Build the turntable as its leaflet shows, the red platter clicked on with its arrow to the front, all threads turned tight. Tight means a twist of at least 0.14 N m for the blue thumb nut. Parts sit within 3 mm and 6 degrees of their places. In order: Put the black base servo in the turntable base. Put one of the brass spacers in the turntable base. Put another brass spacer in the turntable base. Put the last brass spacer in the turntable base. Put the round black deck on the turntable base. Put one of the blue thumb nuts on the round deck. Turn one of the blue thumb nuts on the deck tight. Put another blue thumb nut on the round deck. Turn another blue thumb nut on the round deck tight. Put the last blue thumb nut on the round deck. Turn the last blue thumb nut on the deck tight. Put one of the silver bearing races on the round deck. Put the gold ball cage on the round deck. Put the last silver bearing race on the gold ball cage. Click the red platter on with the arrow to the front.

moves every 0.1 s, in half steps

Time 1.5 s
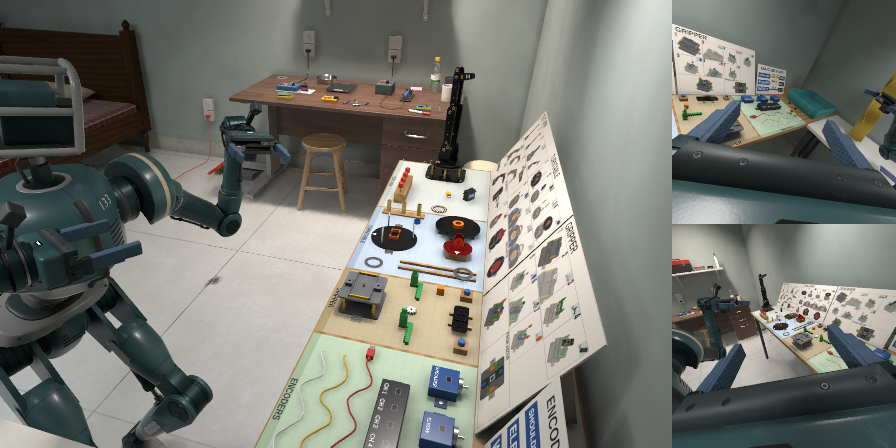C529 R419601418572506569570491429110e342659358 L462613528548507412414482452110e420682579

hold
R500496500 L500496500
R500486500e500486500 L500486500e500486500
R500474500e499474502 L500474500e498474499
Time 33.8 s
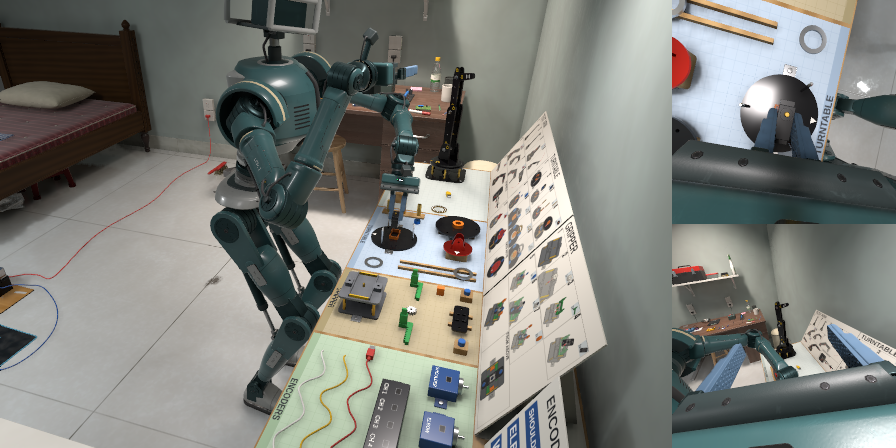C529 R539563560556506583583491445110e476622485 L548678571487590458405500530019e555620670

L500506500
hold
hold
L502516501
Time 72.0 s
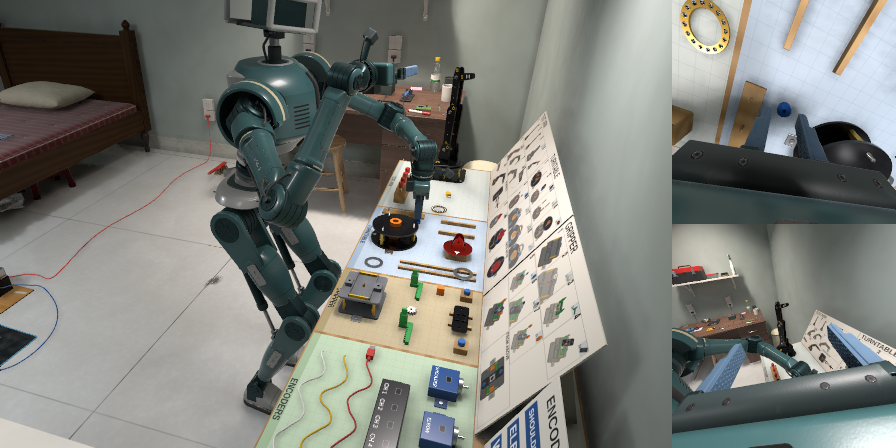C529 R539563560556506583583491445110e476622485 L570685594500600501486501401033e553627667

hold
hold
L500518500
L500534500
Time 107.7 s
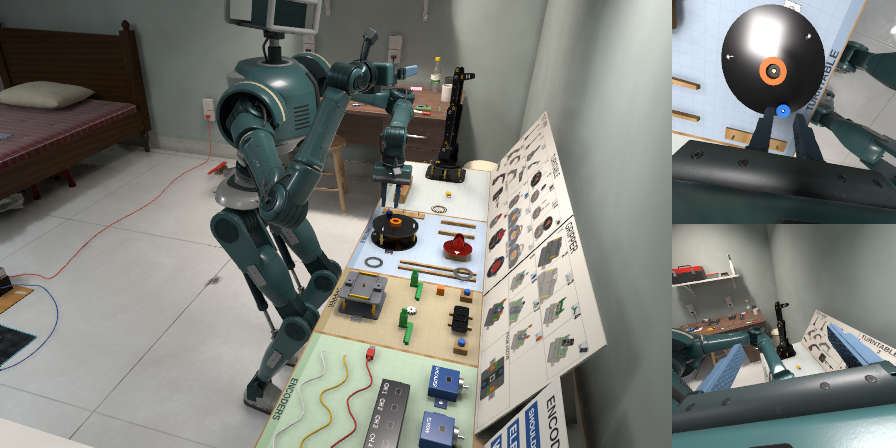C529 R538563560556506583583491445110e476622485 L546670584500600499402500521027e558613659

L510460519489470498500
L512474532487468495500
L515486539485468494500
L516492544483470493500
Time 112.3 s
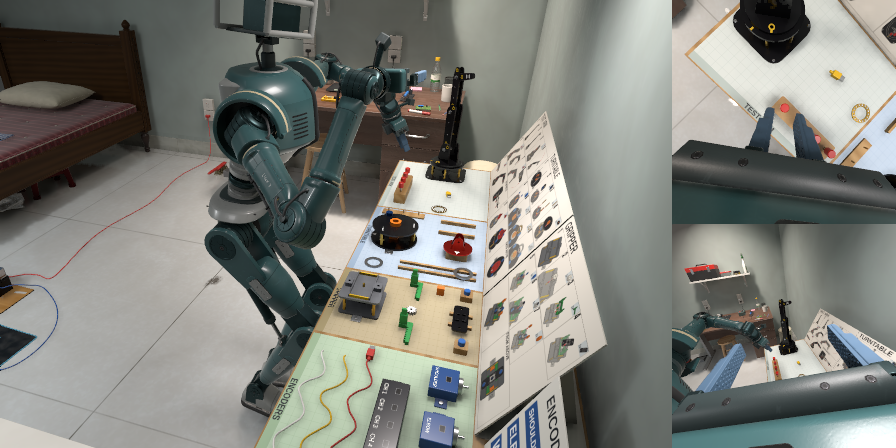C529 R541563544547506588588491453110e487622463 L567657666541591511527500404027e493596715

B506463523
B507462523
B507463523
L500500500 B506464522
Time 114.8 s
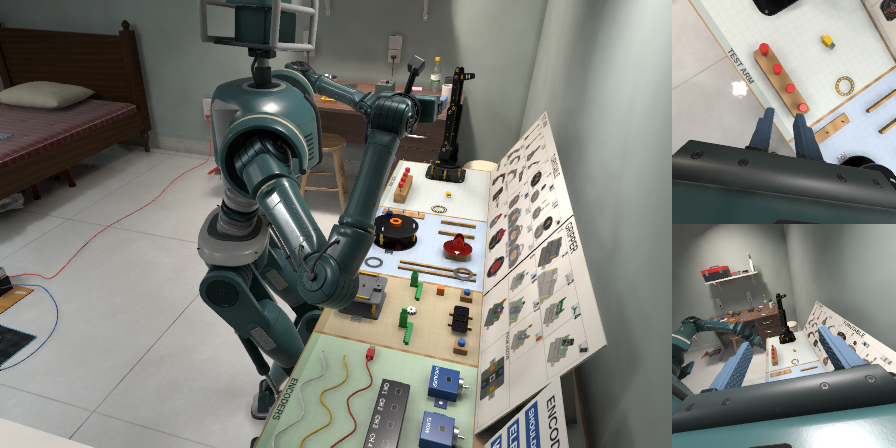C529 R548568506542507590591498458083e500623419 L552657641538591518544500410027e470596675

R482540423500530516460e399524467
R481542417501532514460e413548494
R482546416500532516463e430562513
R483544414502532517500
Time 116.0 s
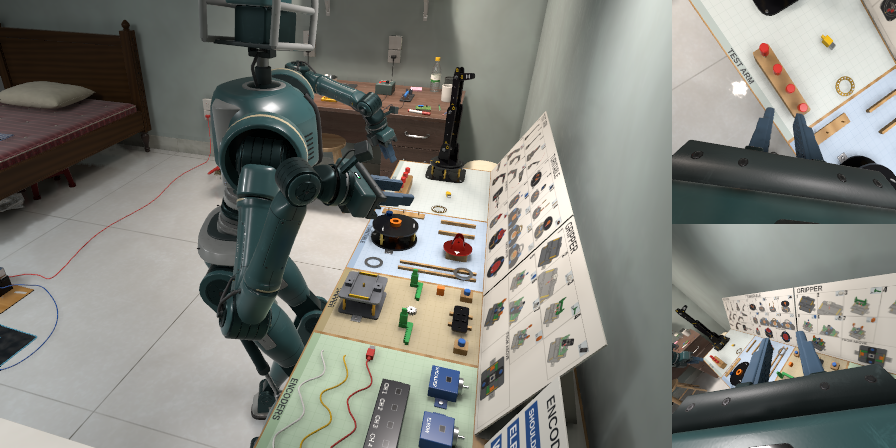C529 R534598448587529541534525409033e462651430 L552657641538591518545500410027e470596675

R477546408502534517500
R478546411502532517500
R476548410502534517500
R474546409502534517500
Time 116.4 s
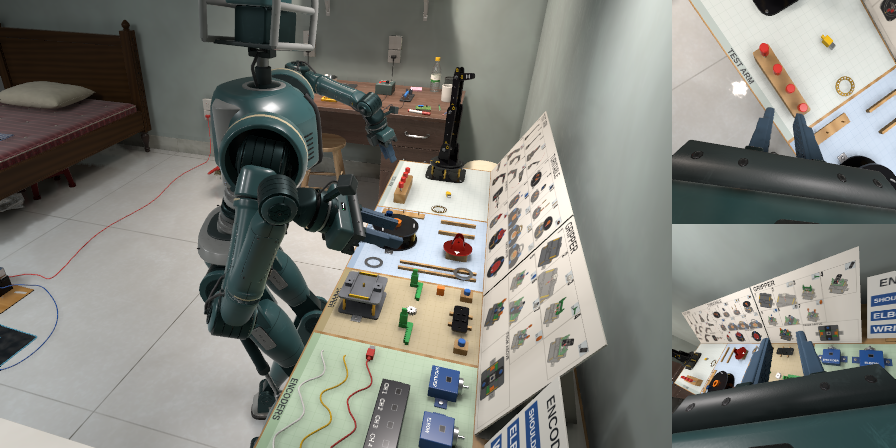C529 R529608429590540519507529405033e455654434 L552657641538591518545500410027e470596675

R473546411502532517500
R473546411502534517500
R473546411502534517500
R473546411500534516500
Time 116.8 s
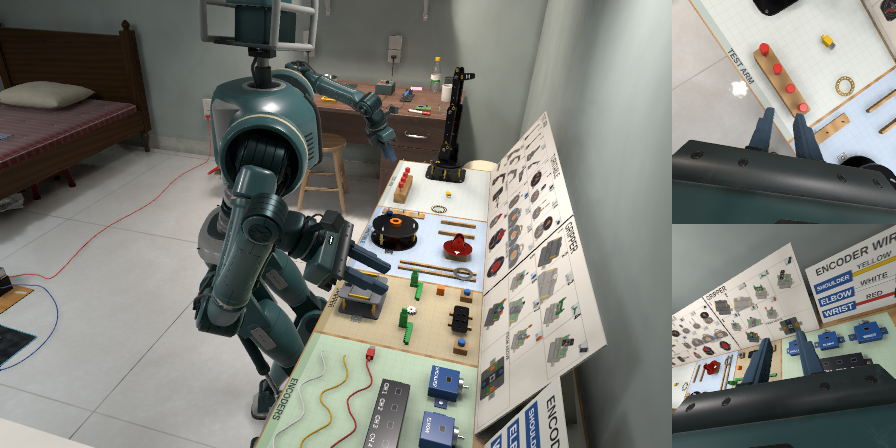C529 R523618409586551497479530407033e449655436 L552657641538591518545500410027e470596675

R472544412500534516500
R470544411502534517500
R470544411502534517500
R470544411500532516500
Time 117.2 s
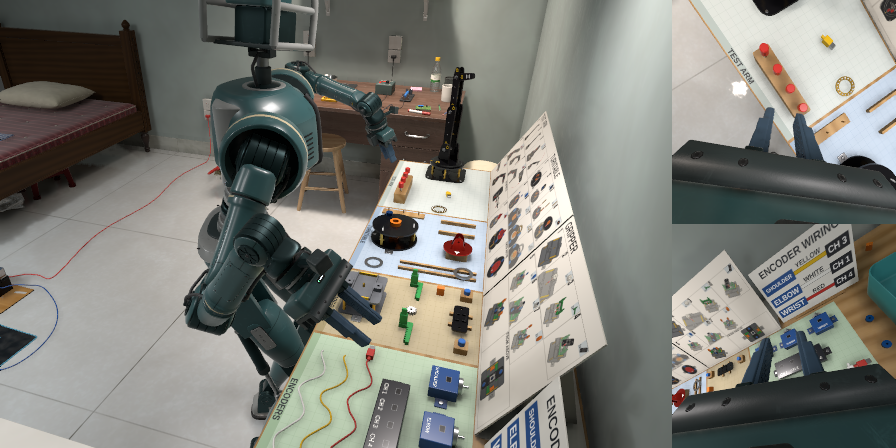C529 R517628389575562478453527416033e444653437 L552657641538591518545500410027e470596675

R471544414501532514500
R469544413503534515500
R469544413502534517500
R468544415500534516500
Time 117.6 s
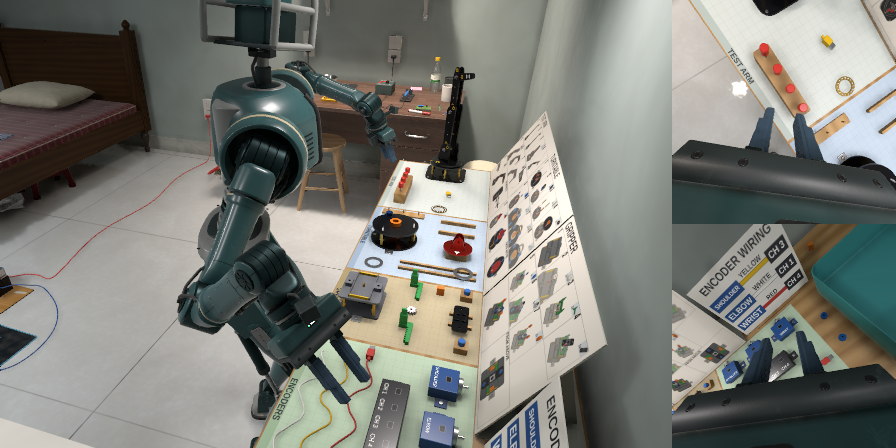C529 R510638370560571462431521431033e442650434 L552657641538591518545500410027e470596675

R471540419500534516500
R471538426500534516500
R479530444501532514500
R484530460501532514500
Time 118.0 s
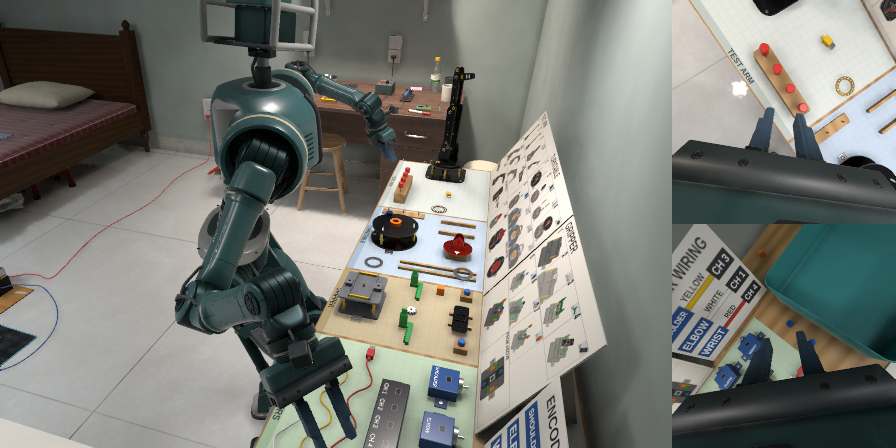C529 R504646356540577450414513451033e442647431 L552657641538591519545500410027e470596675

R483544458501528514500
R481566452502524513500
R484580463501524510500e500502500
R489582480500526512500e483490497
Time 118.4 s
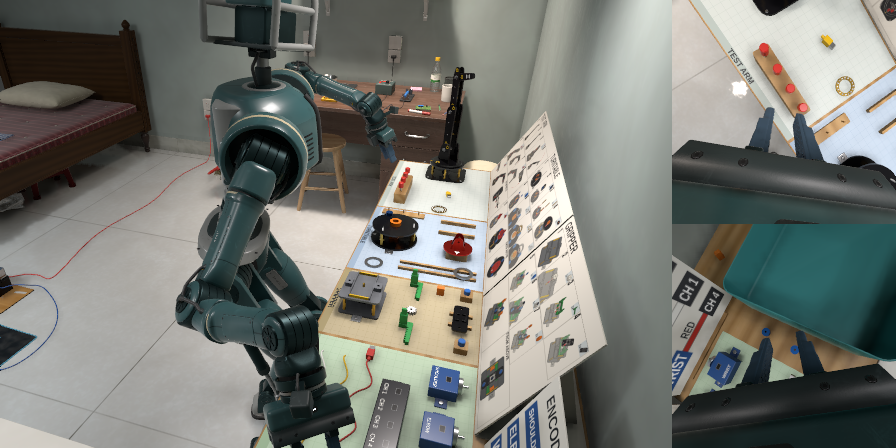C529 R500661347522581446405504469033e443646429 L552657641538591519545500410027e470596675

R493564492501520510500e477480491
R497540498500514507500e483478490
R497520501e489488496
hold
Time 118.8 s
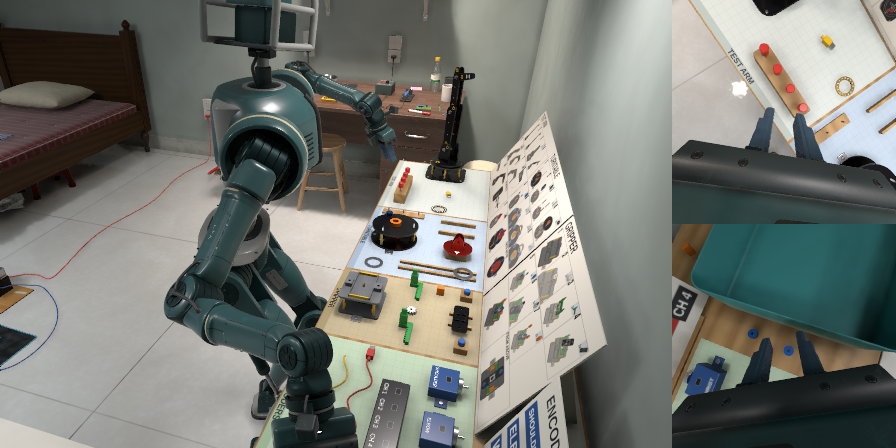C529 R499669347513582444403500477033e440642428 L552657641538591519545500410027e470596675

hold
hold
R502518501
R502540504
R501554505
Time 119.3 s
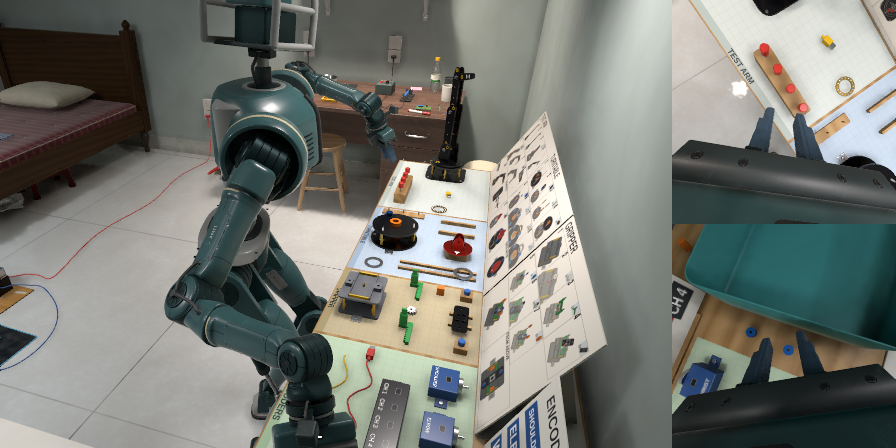C529 R500673347513582444403500477033e439643429 L552657641538591519545500410027e470596675

R503558506e494508510
R501550505e491498504
R501532503e491494499
R501516503e494496499
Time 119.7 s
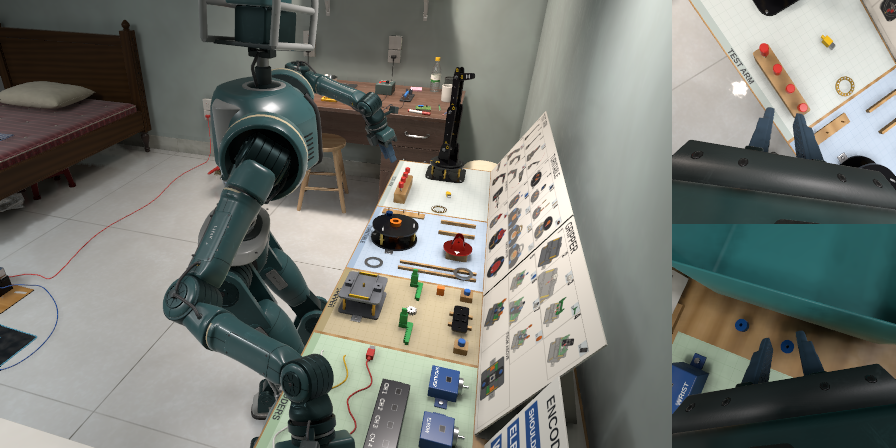C529 R500683348513582444403499477033e438644430 L552657641538591519545500410027e470596675

hold
hold
hold
R498514499
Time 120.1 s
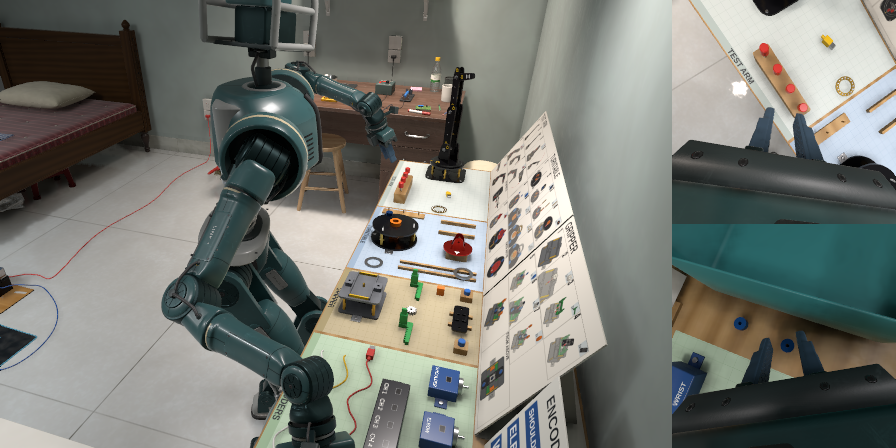C529 R500684348513582444403500477033e438644430 L552657641538591519545500410027e470596675

R497530498501500498500
R498532499
R500522500
R500510500
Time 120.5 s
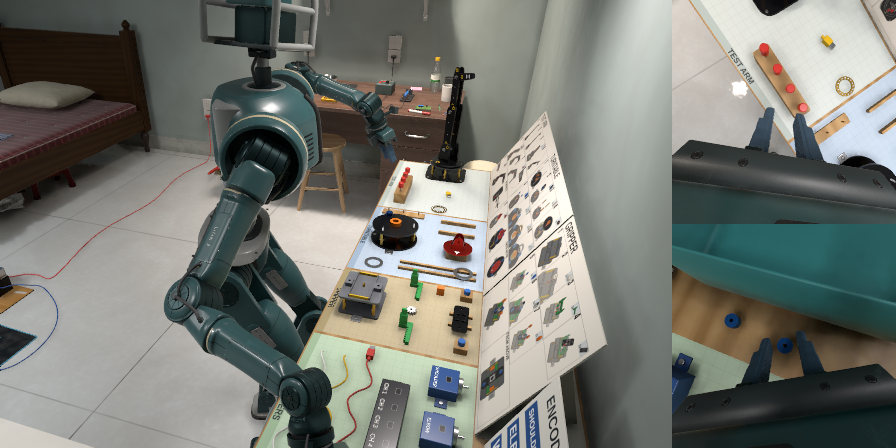C529 R500690348513582444403500477033e438645431 L552657641538591519545500410027e470596675

R500504500
hold
hold
R500500500500500500477
hold
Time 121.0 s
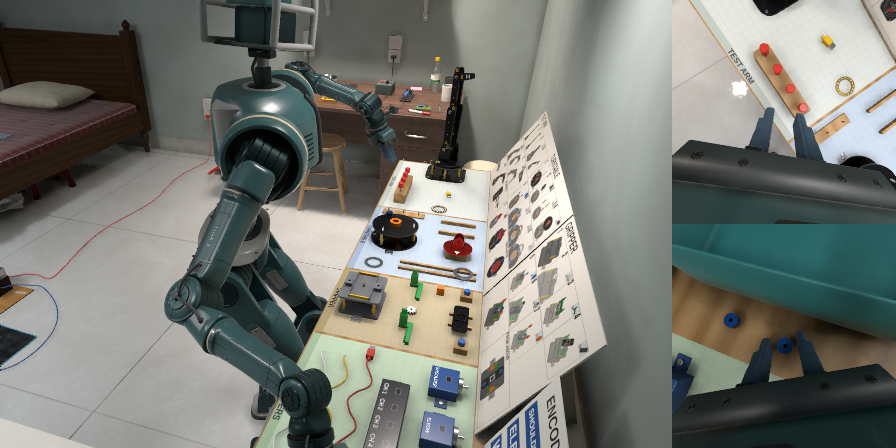C529 R500690348513582444403500477029e438645431 L552657641538591519545500410027e470596675

hold
hold
hold
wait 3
R500476500
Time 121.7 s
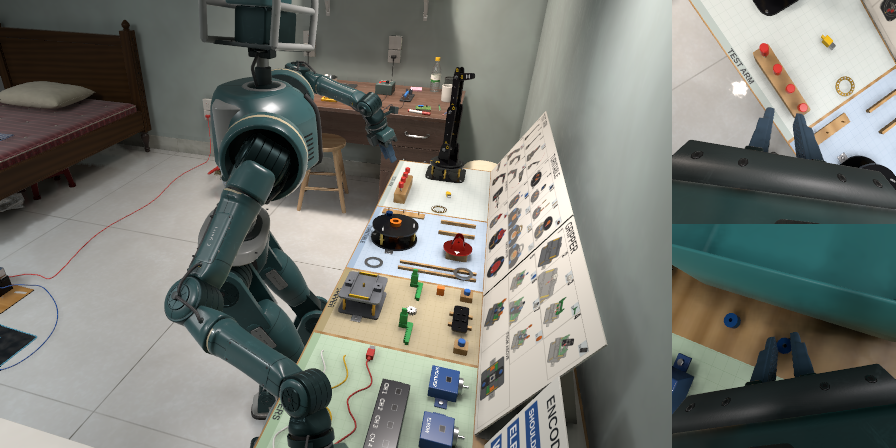C529 R500690348513582444403500477019e438645431 L552657641538591519545500410027e470596675

R500452500
R500438500
R500436500
R502434501
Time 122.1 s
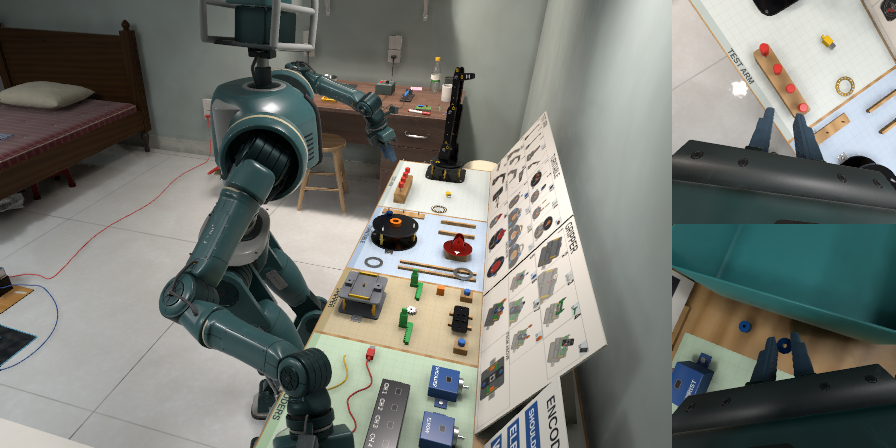C529 R500678348514582444403501477019e437642429 L552657641538591519545500410027e470596675

R502432501
R505424503499492502500
R512422511499482502500
R531442539500476500500
